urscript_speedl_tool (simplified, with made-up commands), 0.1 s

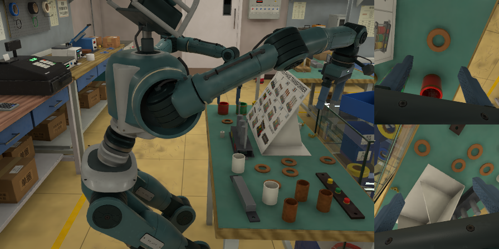R 451 303 958, -11 99 11, -70 0 -71, 110. L 185 432 1355, -1 100 0, -100 -1 1, 73. Base. Camera 525, 0 37 93, 100 0 0

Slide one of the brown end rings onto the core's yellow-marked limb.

right: speedl(in_tool([-0.040, 0.003, 0.040, 0.23, -0.15, 1.12]), a=5)
right: rq_move(0)
left: speedl(in_tool([0.000, 0.000, 0.000, 0.00, 0.00, 0.00]), a=5)
left: rq_move(86)
set_base([0.000, 0.000, 0.00])
